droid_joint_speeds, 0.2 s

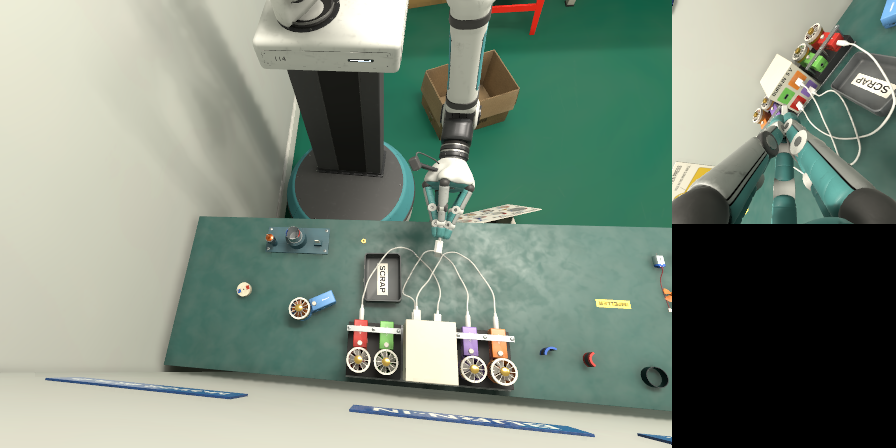R joints -63 52 120 -111 70 9, 482 342 964, 95 -6 -30, -27 30 -92, 0, tips 0 -7 150, 9 -3 151, 6 7 151, -4 6 151, -10 -3 152. Torso joints 783. Base. Camera 775 255 1681, -36 -18 -92, -16 98 -13

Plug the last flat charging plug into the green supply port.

[0.36, 0.50, -0.40, -0.65, 0.11, 0.89, 0.95, 0.000, 0.000, 0.000, 0.000, 0.000, 0.000, 0.000, 0.000, 0.000, 0.000, 0.000, 0.000, 0.000, 0.000, 0.000, 0.000, 0.000, 0.000, 0.00]
